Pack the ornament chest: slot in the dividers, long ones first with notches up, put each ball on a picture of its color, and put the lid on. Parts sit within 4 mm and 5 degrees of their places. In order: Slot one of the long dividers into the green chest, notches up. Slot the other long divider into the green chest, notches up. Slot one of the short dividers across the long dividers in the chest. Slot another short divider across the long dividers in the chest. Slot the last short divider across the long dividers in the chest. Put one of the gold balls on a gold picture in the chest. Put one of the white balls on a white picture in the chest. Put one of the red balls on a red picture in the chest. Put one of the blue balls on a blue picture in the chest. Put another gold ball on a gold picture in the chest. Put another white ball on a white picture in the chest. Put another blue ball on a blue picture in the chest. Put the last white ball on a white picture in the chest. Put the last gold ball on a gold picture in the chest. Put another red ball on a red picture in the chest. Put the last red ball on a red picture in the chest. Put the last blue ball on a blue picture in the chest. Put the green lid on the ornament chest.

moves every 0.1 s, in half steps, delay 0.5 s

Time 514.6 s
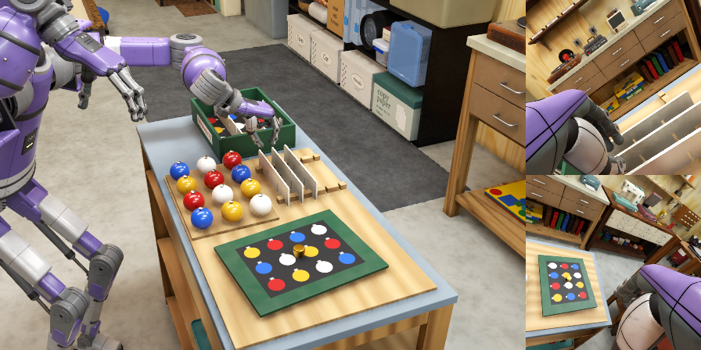C532 R436602474500600500596500471096t515488623i521606624m504606625r487607622e372609452 L506674565517598507408519466015t515468625i524438626m506438626r490460566e450634625

hold
hold
L500514500
L500530500
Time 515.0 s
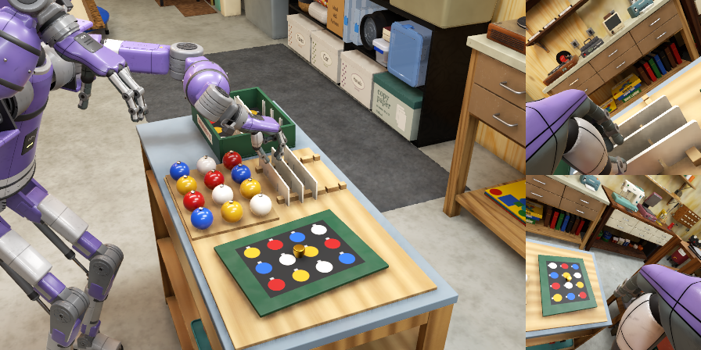C532 R437602474500600500596500471096t515488623i521606624m504606625r487607622e372609452 L508681560518598507408520466015t515468625i524438626m506438626r490460566e450637620

L500538500
L500538500e499514495
L500532500e499508497
L500526500
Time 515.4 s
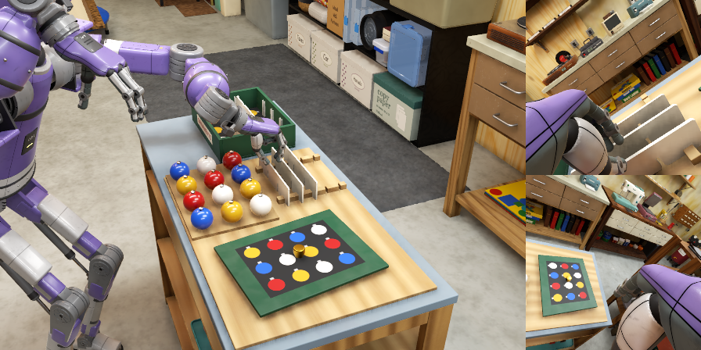C532 R436602474500600500596500471096t515488623i521606624m504606625r487607622e372609452 L508683560519598507408520466015t515468625i524438626m506438626r490460566e450638620

L500514500
hold
hold
Lt500495500i500504500m500503500
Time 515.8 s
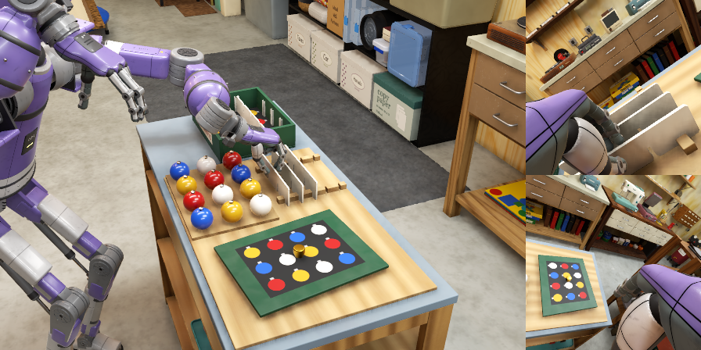C532 R436602474500600500596500471096t515488623i521606624m504606625r487607622e372609452 L508689560519598507408520466015t515468625i524438626m506438626r490460566e449641619

Lt500493500i500506500m500506500
Li500506500
Lt500494500i500506500m500506500
L500498500t500494500i500506500m500506500
L500482500t501496499i499502499m500501499
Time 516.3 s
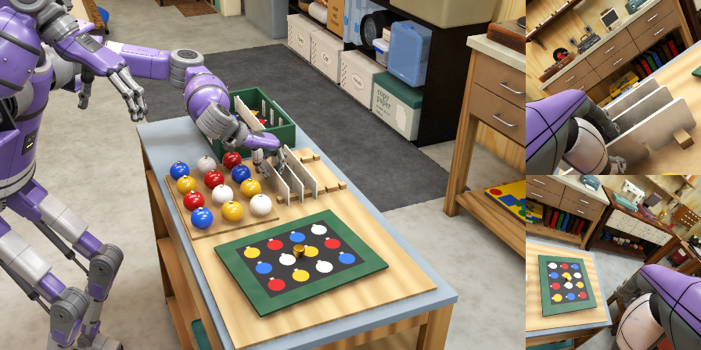C532 R436602474500600500596500471096t515488623i521606624m504606625r487607622e372609452 L508691560519598507408520466013t515467625i524439626m506439626r490460566e449642619

L500462500t501492497i499504498m500502498
L500450500t502487495i498505497m500504497r500500497
L500446500t502486494i498507497m500506497
L500448500r500500497
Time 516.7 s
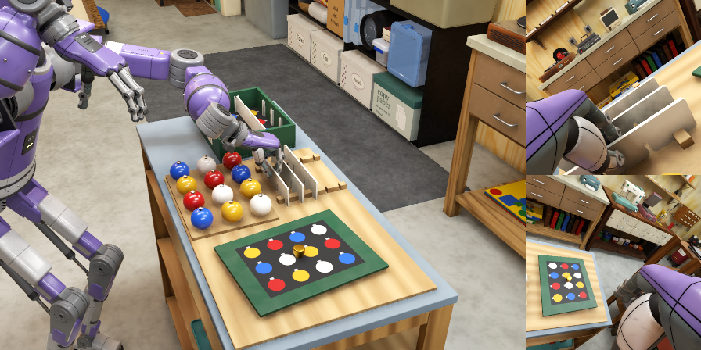C532 R436602474500600500596500471096t515488623i521606624m504606625r487607622e372609452 L508691560519598507408520466001t515461626i524445627m506445626r490460566e449642619

L499448502502502501500m499506497r500500497
L497452510502506501500t501487496e501470517
L494458522500510500500i499506498r500500497
L493468535500520500500
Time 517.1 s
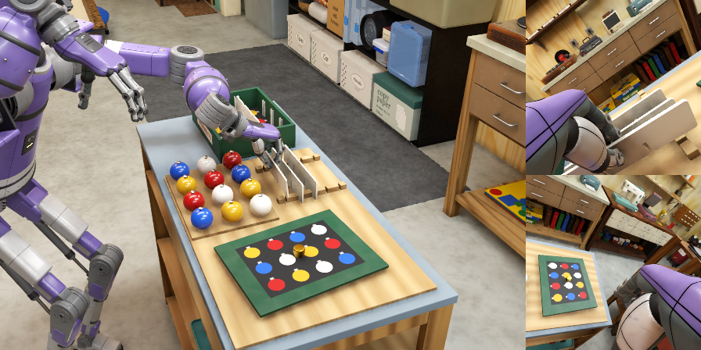C532 R436602474500600500596500471096t515488623i521606624m504606625r487607622e372609452 L508680560519598507408520466000t515460624i523446626m507445625r490460563e450638620

L490478545501530503500r500499497
L488488548501536503500
L487494550501536503500
L487498550501536503500r500499499
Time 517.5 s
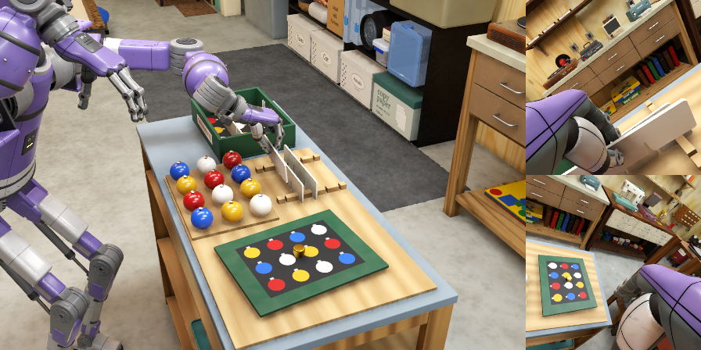C532 R436602474500600500596500471096t515488623i521606624m504606625r487607622e372609452 L507671563519598506406520471000t514460625i524446626m506445625r490460559e450632623

L487498553501538503500
L487500550501538503500e461490581
L485500552502538504500r500499499
L487500550501538503500
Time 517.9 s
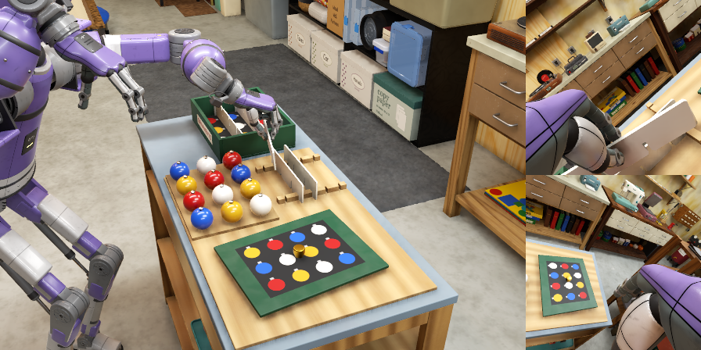C532 R436602474500600500596500471096t515488623i521606624m504606625r487607622e372609452 L505668571519598503402519493000t514460625i524446626m506445625r490459557e446631640

L488498551500538504500
L488500551500538504500
L488500551501536503500
L488502551501536503500
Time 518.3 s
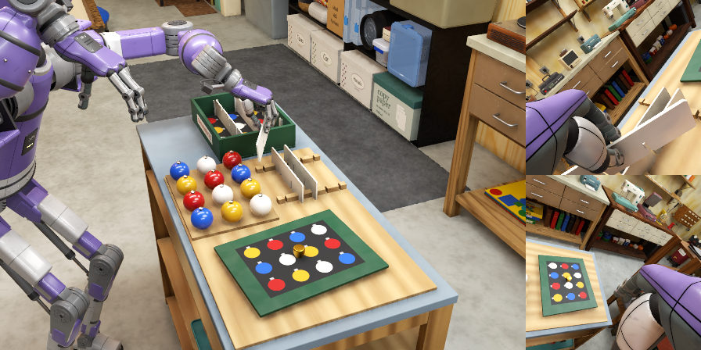C532 R436602474500600500596500471096t515488623i521606624m504606625r487607622e373610452 L501668583517599499404517524000t514460625i524446626m506445625r490457556e439630657

L488500551501538503500
L487500550501538503500
L488500551501538503500
L488500551502538504500
